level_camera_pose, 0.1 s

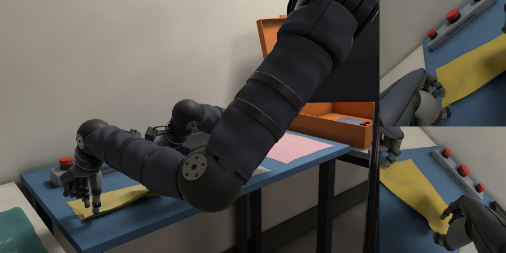R -105 405 939, 0 100 0, -73 -1 68, 17, tips 15 25 124, 15 70 125, 6 44 74, -10 41 66, -22 39 59. L -258 407 824, 0 100 0, 64 0 -77, 17, tips 15 -25 124, 15 -70 125, 6 -44 74, -10 -40 66, -21 -39 60. Base. Camera 441, -1 26 96, 100 6 0
R474601485500600500427499568017t500500500i500500500m500500500r500500500l500500500 L435602456500600500564500423017t500500500i500500500m500500500r500500500l500500500 B500500500

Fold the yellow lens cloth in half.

R473604484499600500427500568019t500499500 L436605456500600500564500423019t500501500
